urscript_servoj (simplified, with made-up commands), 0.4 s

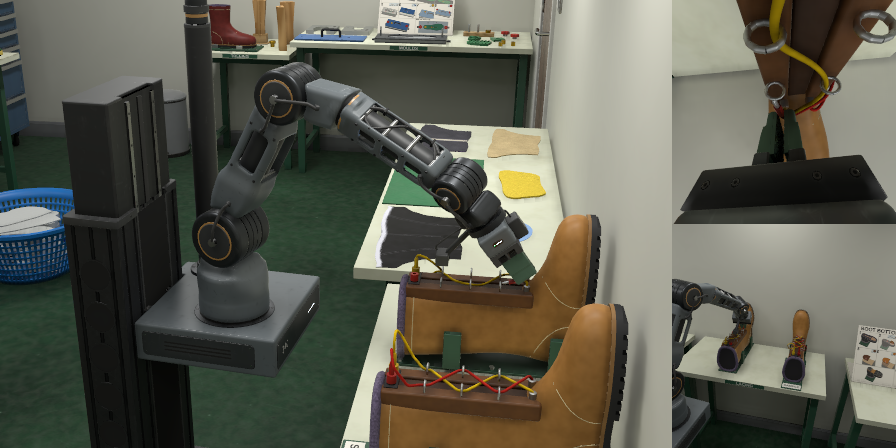R joints 12 19 98 28 32 -45, 615 -70 187, 59 13 -80, -23 97 -1, 6. Torso joints 369. Base. Camera 668 -1458 799, -25 90 -36, 96 26 0
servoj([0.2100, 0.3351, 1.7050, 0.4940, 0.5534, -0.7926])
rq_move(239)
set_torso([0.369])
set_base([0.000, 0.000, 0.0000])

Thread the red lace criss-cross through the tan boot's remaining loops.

servoj([0.2069, 0.3390, 1.7096, 0.4939, 0.5427, -0.7885])
rq_move(254)
set_base([0.000, 0.000, 0.0004])
